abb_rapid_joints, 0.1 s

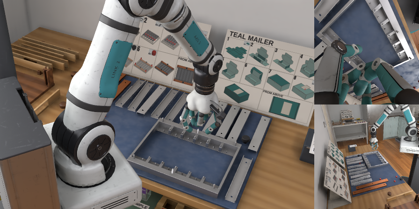R joints -14 19 121 0 40 -110, 491 104 973, 0 0 -100, -56 83 0, 44, tips 0 -28 146, -20 7 92, 18 25 147, -18 25 147, 14 4 120. Torso joints 722. Base. Camera -183 -720 1833, 42 69 -59, 87 -50 4
MoveAbsJ [-13.6,18.9,121.2,-0.2,39.6,-110.2], vmax, fine, tool0;
g_MoveTo 43.8;
Set_thumb [0.0,-28.1,146.4];
Set_index [-19.8,7.1,91.9];
Set_middle [17.8,25.1,147.0];
Set_ring [-17.8,25.1,147.0];
Set_little [13.5,4.4,119.6];
Set_torso [721.7];
Set_base [0.0,0.0,0.0];

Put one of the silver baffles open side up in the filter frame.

MoveAbsJ [-13.5,18.3,121.3,-0.1,40.0,-110.2], vmax, fine, tool0;
Set_thumb [0.0,-28.8,147.2];
Set_index [-19.7,6.8,92.7];
Set_middle [17.8,24.8,147.0];
Set_ring [-17.8,24.8,147.0];
Set_little [16.0,5.2,116.6];
Set_torso [697.3];
Set_base [-0.2,0.2,0.0];
